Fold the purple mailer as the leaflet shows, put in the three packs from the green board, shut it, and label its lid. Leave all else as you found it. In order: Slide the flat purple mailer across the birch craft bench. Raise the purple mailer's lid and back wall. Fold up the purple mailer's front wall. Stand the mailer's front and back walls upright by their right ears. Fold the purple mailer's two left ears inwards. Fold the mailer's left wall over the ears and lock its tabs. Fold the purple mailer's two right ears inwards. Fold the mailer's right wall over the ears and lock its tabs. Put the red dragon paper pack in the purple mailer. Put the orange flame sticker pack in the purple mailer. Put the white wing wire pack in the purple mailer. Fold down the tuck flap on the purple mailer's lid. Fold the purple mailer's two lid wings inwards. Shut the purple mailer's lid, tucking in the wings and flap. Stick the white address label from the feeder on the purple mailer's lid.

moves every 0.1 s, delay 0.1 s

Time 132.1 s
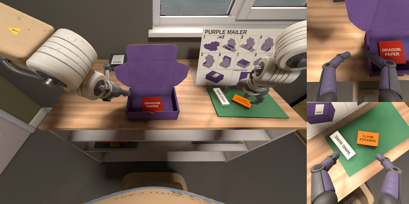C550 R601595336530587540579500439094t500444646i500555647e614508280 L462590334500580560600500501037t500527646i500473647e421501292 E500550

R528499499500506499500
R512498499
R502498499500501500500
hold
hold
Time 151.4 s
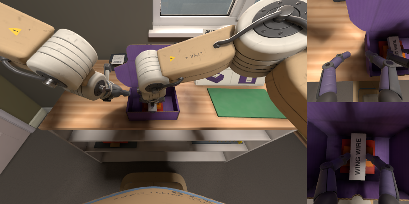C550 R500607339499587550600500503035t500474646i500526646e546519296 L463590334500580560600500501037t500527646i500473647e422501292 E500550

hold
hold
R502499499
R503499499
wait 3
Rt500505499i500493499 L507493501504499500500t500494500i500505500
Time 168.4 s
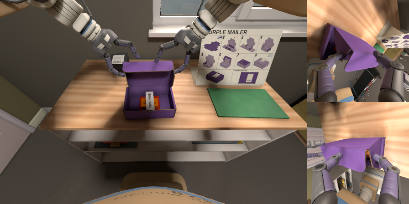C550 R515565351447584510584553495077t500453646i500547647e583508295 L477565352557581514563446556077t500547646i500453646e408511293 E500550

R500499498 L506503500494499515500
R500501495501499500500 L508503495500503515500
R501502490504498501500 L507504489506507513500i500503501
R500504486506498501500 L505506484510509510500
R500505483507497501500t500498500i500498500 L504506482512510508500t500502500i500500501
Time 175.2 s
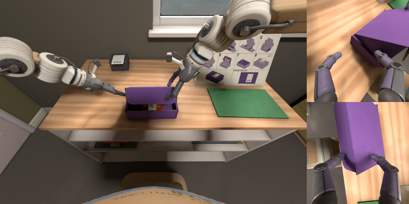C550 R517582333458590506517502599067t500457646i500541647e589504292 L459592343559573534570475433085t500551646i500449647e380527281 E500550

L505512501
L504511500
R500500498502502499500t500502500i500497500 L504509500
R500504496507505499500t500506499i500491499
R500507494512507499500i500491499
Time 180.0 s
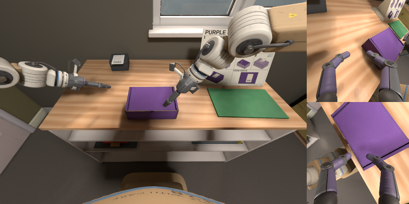C550 R517590325454589503556526579036t500476646i500528647e595511293 L441592351568559544572456447038t500528646i500474647e370534270 E500550

R508496500490516501500t500505500i500495500 L482501511497487488500t500497499i500504499
R508496500491516500500t500505500i500495500 L482501511497487488500t500493498i500510497
R508495500491516500500t500505500i500495500 L482501511497487488500t500498499i500503499
R508495500491517500500t500505500i500495500e503499498 L483500511496487488500t500500501i500498501
R508495500491516501500t500505500i500495500e503500498 L483500511496487488500t500501501
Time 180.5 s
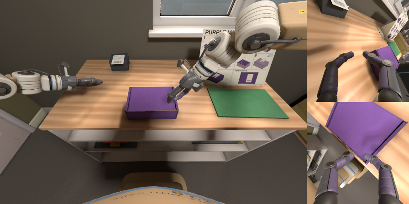C550 R521588326454589501575538553021t500484646i500521647e599512293 L431593358568547557571437468020t500520645i500483645e368541266 E500550

R508495500491516501500t500505500i500495500 L483501510497486488500i500497501
R509495500490516501500t500505500i500495500 L483500511497486488500i500499500
R509496500490517500500t500505500i500495500 L483500511497486487500
R508496500491516500500t500505500i500495500 L483500511497487487500
R508496500491516501500t500504500i500495500 L483501511497487488500
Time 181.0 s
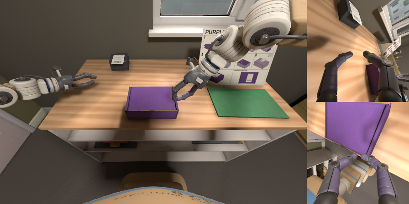C550 R525586326453588500586546521006t500492646i500514647e602512291 L422594365562536570560420489025t500521646i500479647e367545264 E500550

R508495500491516501500i500495500 L483500512497487488500
R508495500491516500500i500495500 L484500511497487488500
R508495500491516500500i500494500 L484500511497487488500
R508495500490517501500t500503499i500496498 L484500511496486488500
R508495500490516501500t500504498i500494497 L484500511496486488500e504504506
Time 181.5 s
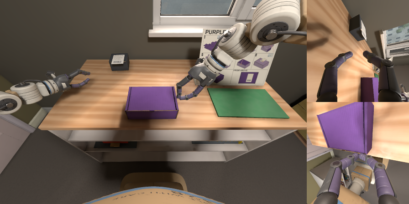C550 R529584327452588499587547487000t500495646i500509648e605513290 L412594372551528581540409506025t500521646i500479647e367550263 E500550

R509496500491516500500i500494497 L484500511497487488500
R508496500491516500500 L484499511497487489500
R508496500491516501500 L484501511496487488500
R508495500491516501500 L484499511497487489500
R508495500491516500500 L490499507498491493500
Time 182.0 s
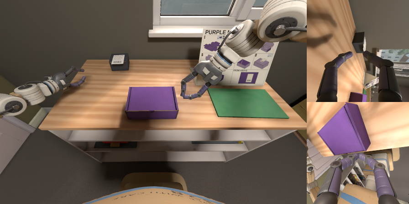C550 R533582328451587499577543454000t500495646i500508647e608515289 L402595379536525590516403520025t500521646i500479647e369552265 E500550

R508495500490516500500i500495498 L496498502
R508495500490517501500
R509496500491517501500
R508496500491516500500t500503499
R508495500491516500500
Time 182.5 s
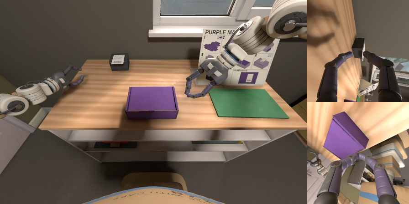C550 R537580328449586499558533426000t500495646i500508647e611516288 L399596381531524592508403523025t500521646i500479647e369553266 E500550

R508495500491516501500
R508496499491516501500t500502498
R508496499490516500500
R508495500490516500500
R508495500491516501500i500496498
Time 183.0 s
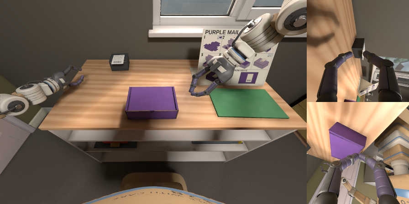C550 R541578329449586499533519407000t500495646i500508647e613517287 L399596381531524592508403523025t500521646i500479647e369553266 E500550

R508495500491516501500e503498497
R508495500491516501500
R507495500491516500500
R505497499494511500500
hold
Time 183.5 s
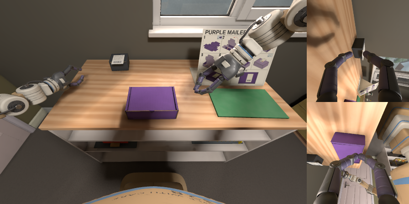C550 R544576329447585500507504400000t500494645i500508646e615517285 L399596381531524592508403523025t500521646i500479647e369553266 E500550

R501499499
hold
hold
B500500492
B500500475
Rt500502499 B500500458
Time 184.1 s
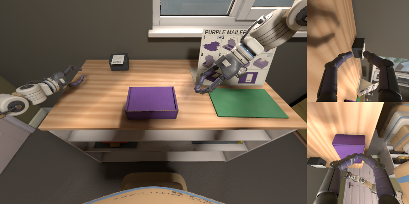C550 R545576330447585500500500400000t500494645i500508646e616517285 L399596381531524592508403523025t500521646i500479647e369553266 E500550

B500500447
B500500445
B500500450
B500500466
hold
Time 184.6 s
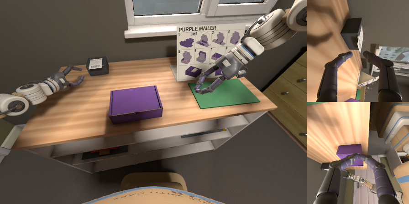C550 R545576330447585500500500400000t500494645i500508646e615517284 L399596381531524592508403523025t500521646i500479647e369553266 E500550

hold
hold
hold
hold
L503500507
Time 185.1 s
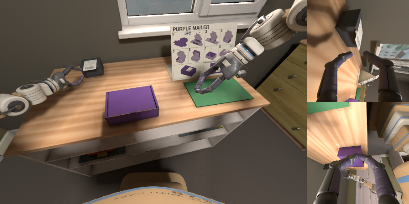C550 R545576330447585500500500400000t500494645i500508646e616517285 L399596381531524592508403523025t500521646i500479647e369553266 E500550

Ri500497499 L504502515500499500500
L507504520
L507504520
Ri500497498 L507503519
L507502516
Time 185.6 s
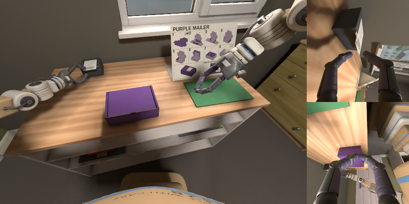C550 R545576330447585500500500400000t500494645i500508646e615517284 L401598389530524592508403523025t500521646i500479647e374556272 E500550

L506501513
L505501510
L503500505500500500500
hold
L500498499
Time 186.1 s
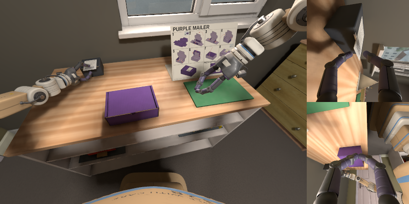C550 R545576329447585500500500400000t500494645i500508646e615517284 L404600395530524592508403523025t500521646i500479647e381559279 E500550

Lt500495500i500505500
hold
Lt500495500i500505500
Lt500495500i500505500
Lt500495500i500505500
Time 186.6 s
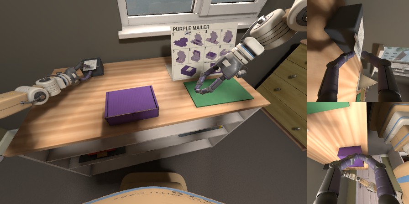C550 R545576329447585500500500400000t500494645i500508646e615517284 L404600396530524592508403523015t500516646i500484647e381559279 E500550

Lt500495500i500505500
Lt500495500i500505500
Lt500495500i500505500
Lt500495500i500505500
Lt500496500i500505500
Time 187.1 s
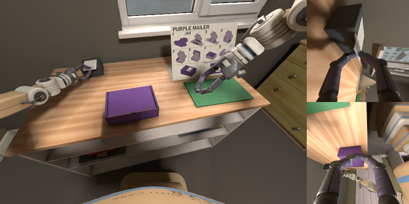C550 R545576329447585500500500400000t500494645i500508646e615517284 L404600396530524592508403523000t500508646i500491647e381559279 E500550

Lt500497499i500504498
Lt500494496i500510494
Lt500490494i500515491
Li500514493
Lt500490495
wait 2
